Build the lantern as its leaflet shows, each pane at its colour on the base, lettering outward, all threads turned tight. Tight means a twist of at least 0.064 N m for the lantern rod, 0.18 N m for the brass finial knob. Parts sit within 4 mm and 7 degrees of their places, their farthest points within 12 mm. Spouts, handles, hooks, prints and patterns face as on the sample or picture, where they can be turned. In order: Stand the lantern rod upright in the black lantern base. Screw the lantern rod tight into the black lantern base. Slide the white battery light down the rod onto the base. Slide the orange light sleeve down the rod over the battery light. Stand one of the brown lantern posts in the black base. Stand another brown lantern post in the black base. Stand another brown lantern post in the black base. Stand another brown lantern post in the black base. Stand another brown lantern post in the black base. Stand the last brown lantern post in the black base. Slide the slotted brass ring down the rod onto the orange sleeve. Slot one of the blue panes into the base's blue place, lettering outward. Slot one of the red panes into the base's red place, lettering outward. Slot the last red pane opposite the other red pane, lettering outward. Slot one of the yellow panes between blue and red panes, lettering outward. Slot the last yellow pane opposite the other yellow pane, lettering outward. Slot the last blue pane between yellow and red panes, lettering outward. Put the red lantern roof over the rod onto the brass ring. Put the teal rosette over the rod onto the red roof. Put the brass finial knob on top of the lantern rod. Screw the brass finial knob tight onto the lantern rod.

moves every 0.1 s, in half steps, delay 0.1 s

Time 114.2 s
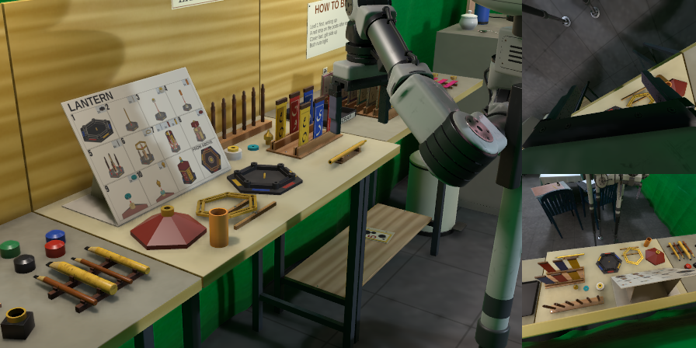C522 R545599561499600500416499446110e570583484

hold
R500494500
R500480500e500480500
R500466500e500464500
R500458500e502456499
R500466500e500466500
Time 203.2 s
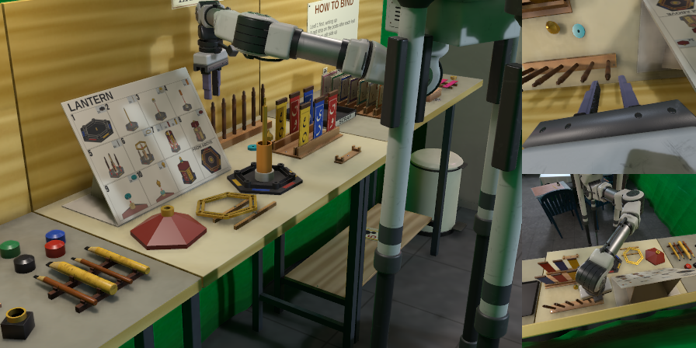C522 R463626713500600501453501412034e494567627

hold
hold
R500514503
R500532503501502502500
R500546503
R501548502e497518502
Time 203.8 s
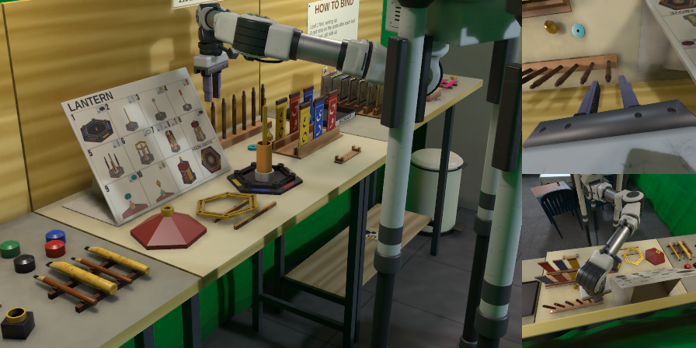C522 R463629713499600501453501412034e494569627

R501544502
R501538502
R500528500
R500520500
hold
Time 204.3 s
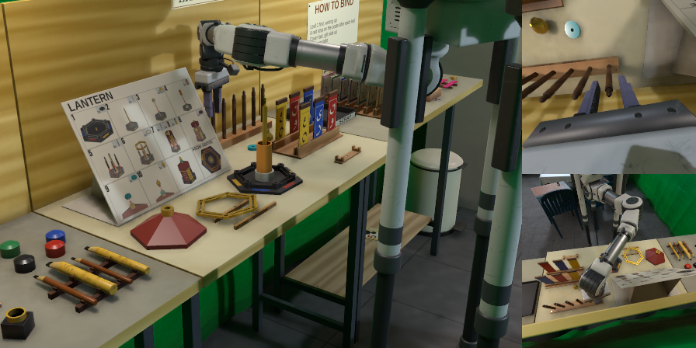C522 R463639714499600501453501412034e493574628

hold
R500500500
hold
R500500500500500500466
hold
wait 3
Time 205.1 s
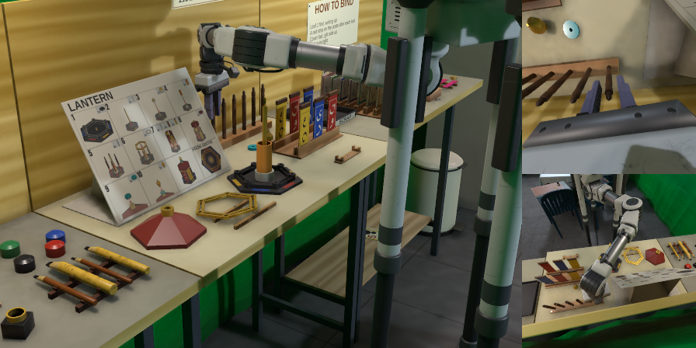C522 R463641714499600501453501412021e493574627

hold
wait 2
R500486500
R503470500
R518456497
R538454494e501468484
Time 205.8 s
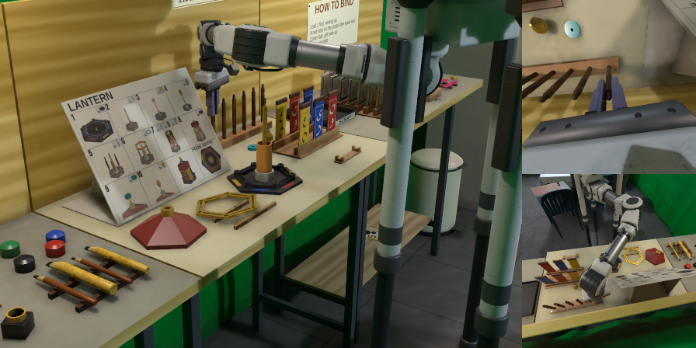C522 R463638714499600501453501412011e493573627

R566460485e502460469
R589468479
R600472470
R601472465
R598476454e505466454
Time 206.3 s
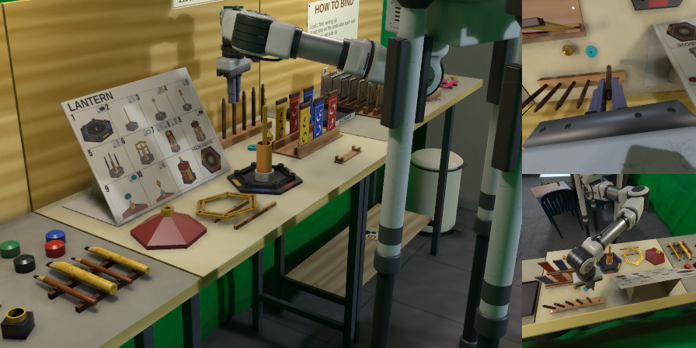C522 R481628709499600501453501412011e493564619

R593476448e509464451
R588476437e510468443
R578478427e512474436
R567482415499500498500
R554486405
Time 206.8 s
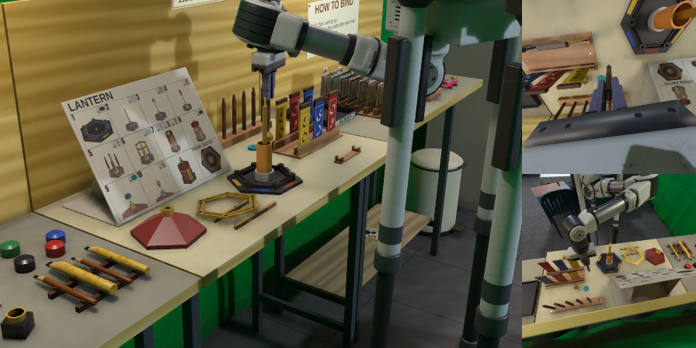C522 R505622694498600501453500412011e496556604

R536488398e526488401
R523492393e534492395
R509498391e539502389
R496506391e545512387
R486514391
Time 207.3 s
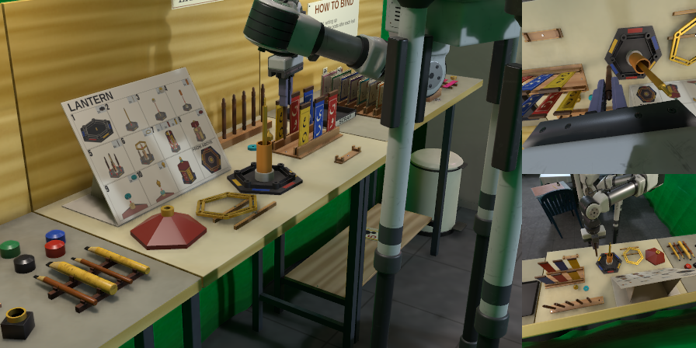C522 R513620668499600501453500412011e503554578

R479522396
R475532406
R474542422
R482542446e533522458
R489538468e519512478
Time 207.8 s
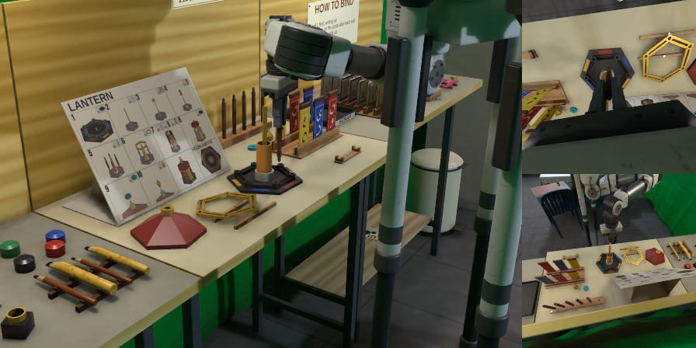C522 R508627643499600500453500412011e517562552

R495530486
R498524494
R498514497
hold
R500500500
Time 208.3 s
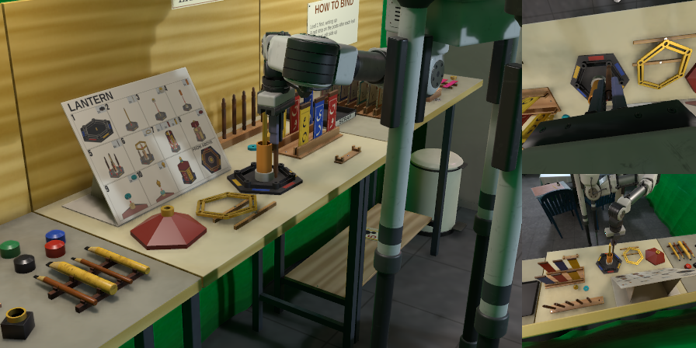C522 R507634638499600500453500412011e519565549

hold
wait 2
R500510500
R500518500
R501522502
R501520502
